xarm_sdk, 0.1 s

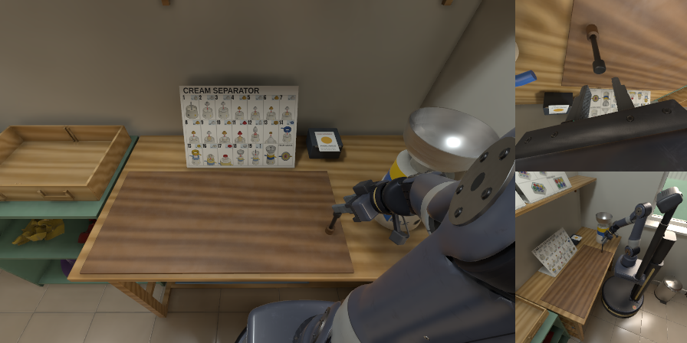R 376 -72 157, 46 35 -82, -61 79 0, 37. Base. Head 0 48. Camera 19 153 680, 67 0 -74, 0 -100 0
arm.set_servo_cartesian([376.2, -72.4, 156.5, 179.9, 35.1, -142.6])
arm.set_gripper_position(282)
base.move(0.0, 0.0, 0.0)
head.move(0.2, 47.9)

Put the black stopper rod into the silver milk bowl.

arm.set_servo_cartesian([374.8, -70.7, 149.8, 179.8, 35.1, -142.7])
head.move(0.2, 48.0)
